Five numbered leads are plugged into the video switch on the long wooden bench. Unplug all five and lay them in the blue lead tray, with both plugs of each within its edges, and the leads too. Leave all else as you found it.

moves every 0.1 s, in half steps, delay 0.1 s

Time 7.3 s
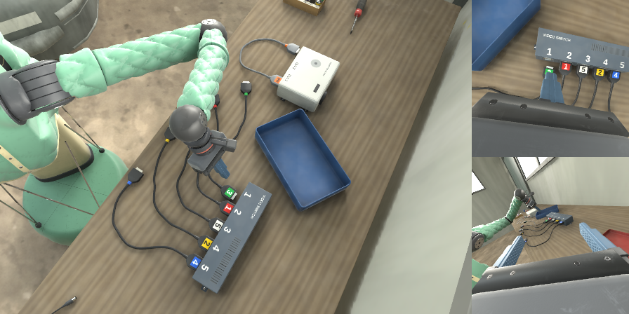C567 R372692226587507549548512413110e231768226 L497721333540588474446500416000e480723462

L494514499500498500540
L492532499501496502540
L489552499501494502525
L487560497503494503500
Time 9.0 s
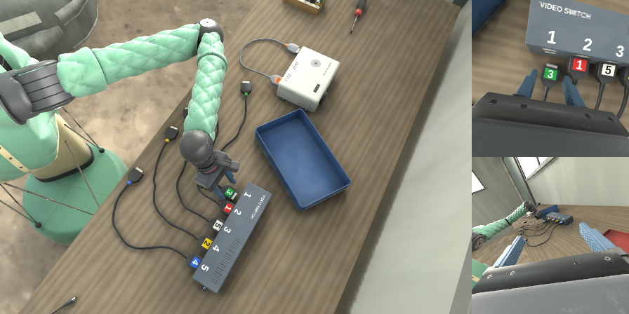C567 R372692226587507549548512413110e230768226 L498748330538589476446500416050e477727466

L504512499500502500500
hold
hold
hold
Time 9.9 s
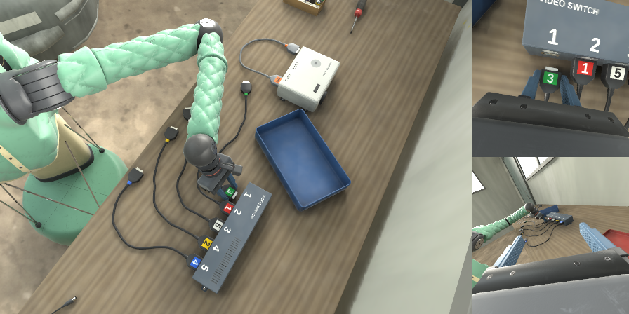C567 R372692226587507549548512413110e231768226 L500752330537589475445500417039e477727467

L498496501499500498490
L497488503500500500490
L494474502
L493450504
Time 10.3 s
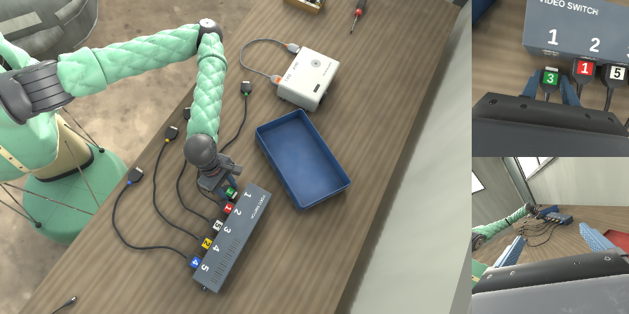C567 R372692226587507549548512413110e231768226 L500751330537589475444500417039e476728467

L489420506
L486400509499502498500e516478482
L485390510499506498500e516474482
L486390511499510496500e516478482
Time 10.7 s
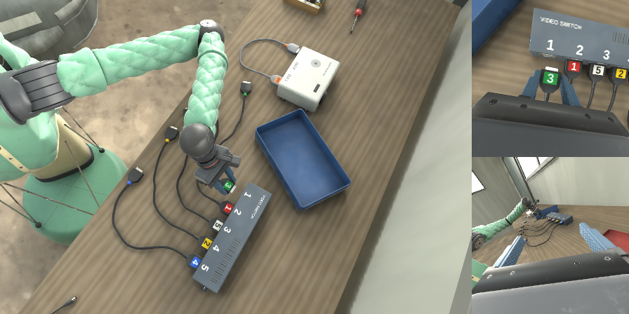C567 R372692226587507549548512413110e231768226 L498736331538589474444500417039e478726465

L485386513498514494500e514480483
L482388512495516494500
L482386512495516494500
L483390514495516494500
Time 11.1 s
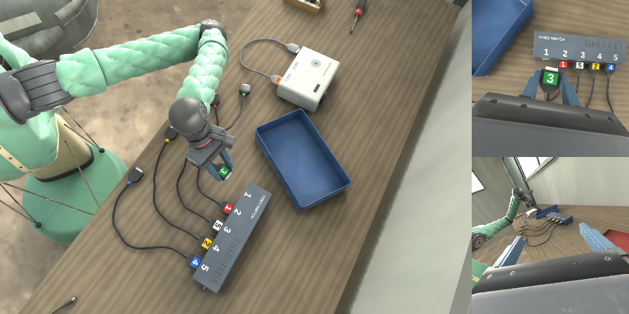C567 R372692226587507549548512413110e230768226 L495713333538587468436500423039e480724462

L483386514495518494500
L482388512495518494500
L482390512495516494500
L487394521492518494500e510464487
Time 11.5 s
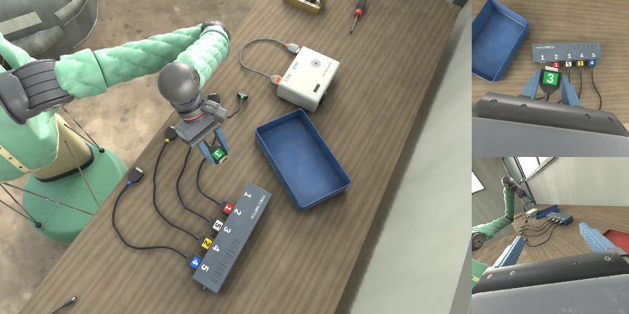C567 R372692226587507549548512413110e230768226 L492691336537584460427500432039e483719458

L489408537492518494500
L494430559493518495500
L502452581493518495500
L509468599493518495500
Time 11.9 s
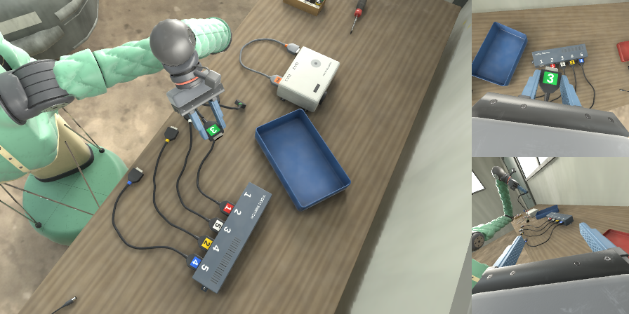C567 R371692226587507549548512413110e231768226 L490672344535580451419500442039e484717457

L510474606493518495500
L509474599493516495500
L507470590495514497500e479532522
L505468569496512498500e480506529
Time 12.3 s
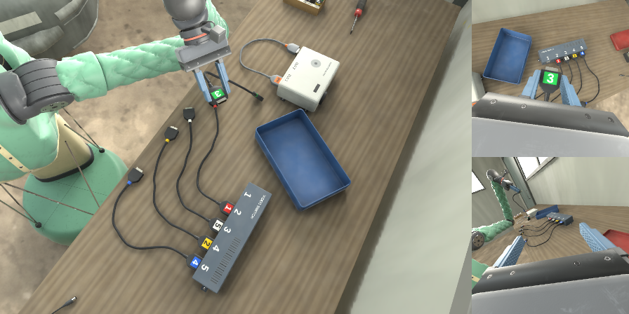C567 R372692227587507549548512413110e230768226 L493666364530576443412500453039e480731460

L502470540499508498500e489490522
L498478517e498488510
hold
hold
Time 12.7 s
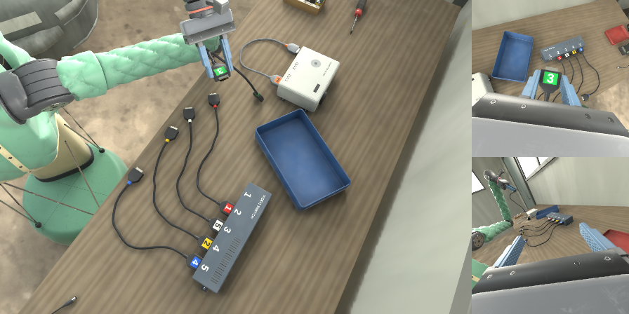C567 R371692226587507549548512413110e230768227 L494661374527575439409500459039e477731465

hold
L497496503
hold
L497494503
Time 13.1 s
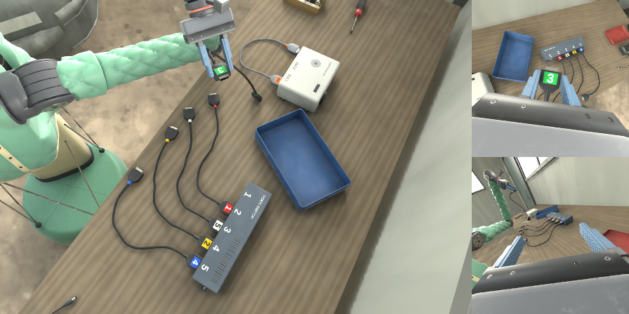C567 R372692226587507549548512413110e231768226 L494661375528575439409500458039e477731465

L497484500
L497470500
L499448496500504500500
L502426490500508500500
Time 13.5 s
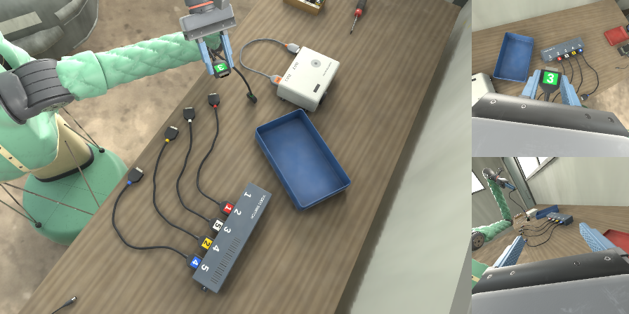C567 R372692226587507549548512413110e230768226 L494658374527575439409500458039e478729464

L506412485502512499500
L508406481500516497500
L509414480499518498500
L512422477499520498500
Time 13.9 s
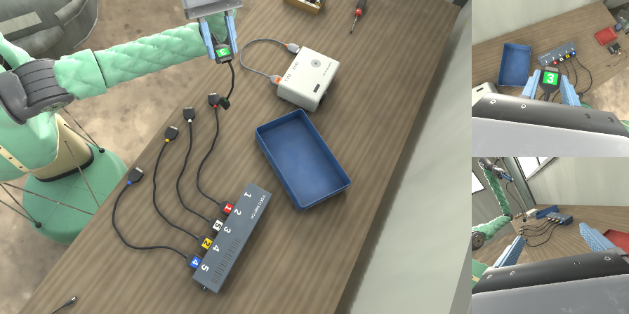C567 R372692226587507549548512413110e230768226 L496640371521575437405500468039e484714458

L514444473500522500500
L516466469500526500500
L519482463499530498500
L522492458499532498500
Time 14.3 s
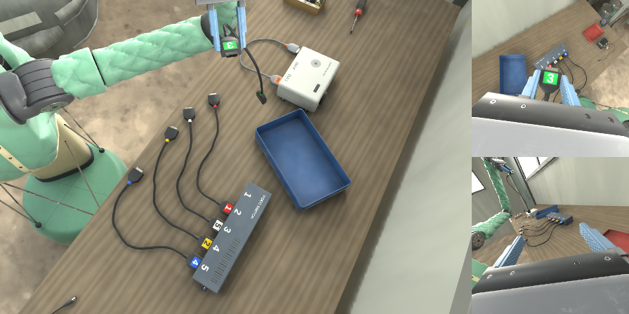C567 R372692226587507549548512413110e230768226 L500630365510575434401500485039e487703453

L523496455499534498500
L523496455500536500500
L522496458500536500500
L522496458500536500500
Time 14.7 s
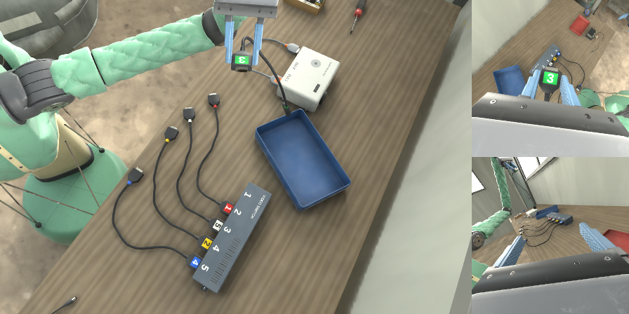C567 R372692226587507549548512413110e230768226 L505630355492575434401500511039e488698450

L521496459499534498500
L521498457499534498500
L523510455499530498500
L524524454500526500500
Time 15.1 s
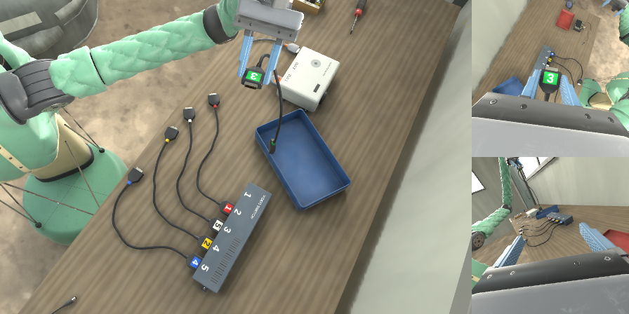C567 R371692226587507549548512413110e230768226 L511630346476574438407500536039e490692446

L526548450500522500500
L528566446500518500500
L529576447499516498500
L529582453500512497500
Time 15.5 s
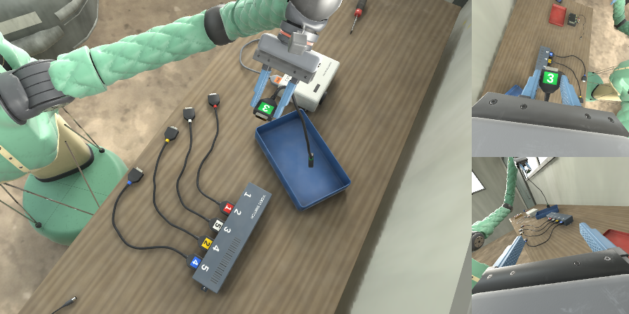C567 R372692226587507549548512413110e230768226 L517642334466574442413499550039e491690443

L521584475503504497500
L513584503506496495500
L502580537509488492500
Re507504499 L494578559512480493500e480564548
